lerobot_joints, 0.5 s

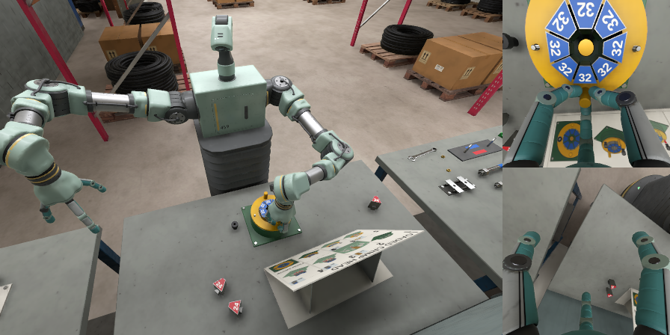R joints -14 112 21 95 -106 114 65, 385 -521 1153, 0 0 -100, 0 100 0, 142, tips 0 -82 147, 71 41 147, -71 41 147. L joints 73 20 -74 95 -147 127 148, 483 58 939, -7 -1 -100, -50 86 3, 13, tips 0 13 146, 13 -8 146, -13 -8 146. Torso joints 405. Base. Camera 860 -167 1702, -65 21 -73, 30 95 0
{"right_j1.pos": -14.4, "right_j2.pos": 111.9, "right_j3.pos": 21.2, "right_j4.pos": 95.0, "right_j5.pos": -106.1, "right_j6.pos": 114.3, "right_j7.pos": 64.8, "right_grip.pos": 100, "right_thumb_x.pos": 0.0, "right_thumb_y.pos": -81.8, "right_thumb_z.pos": 146.7, "right_index_x.pos": 70.7, "right_index_y.pos": 40.8, "right_index_z.pos": 146.7, "right_middle_x.pos": -70.7, "right_middle_y.pos": 40.8, "right_middle_z.pos": 146.7, "left_j1.pos": 72.9, "left_j2.pos": 19.8, "left_j3.pos": -74.3, "left_j4.pos": 95.0, "left_j5.pos": -146.6, "left_j6.pos": 126.7, "left_j7.pos": 147.6, "left_grip.pos": 9, "left_thumb_x.pos": 0.0, "left_thumb_y.pos": 12.8, "left_thumb_z.pos": 146.0, "left_index_x.pos": 13.4, "left_index_y.pos": -8.0, "left_index_z.pos": 146.4, "left_middle_x.pos": -13.1, "left_middle_y.pos": -8.0, "left_middle_z.pos": 145.7, "t1.pos": 404.7, "forward.pos": 0.0, "left.pos": 0.0, "turn_left.pos": 0.0}

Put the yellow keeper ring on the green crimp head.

{"right_j1.pos": -14.4, "right_j2.pos": 111.9, "right_j3.pos": 21.2, "right_j4.pos": 95.0, "right_j5.pos": -106.1, "right_j6.pos": 114.3, "right_j7.pos": 64.8, "right_grip.pos": 100, "right_thumb_x.pos": 0.0, "right_thumb_y.pos": -81.8, "right_thumb_z.pos": 146.7, "right_index_x.pos": 70.7, "right_index_y.pos": 40.8, "right_index_z.pos": 146.8, "right_middle_x.pos": -70.7, "right_middle_y.pos": 40.8, "right_middle_z.pos": 146.8, "left_j1.pos": 72.8, "left_j2.pos": 19.7, "left_j3.pos": -74.3, "left_j4.pos": 94.9, "left_j5.pos": -146.6, "left_j6.pos": 126.7, "left_j7.pos": 147.5, "left_grip.pos": 30, "left_thumb_x.pos": 0.0, "left_thumb_y.pos": 28.9, "left_thumb_z.pos": 145.9, "left_index_x.pos": 26.1, "left_index_y.pos": -15.2, "left_index_z.pos": 146.3, "left_middle_x.pos": -25.9, "left_middle_y.pos": -15.2, "left_middle_z.pos": 146.1, "t1.pos": 404.7, "forward.pos": -0.1, "left.pos": 0.1, "turn_left.pos": 0.0}
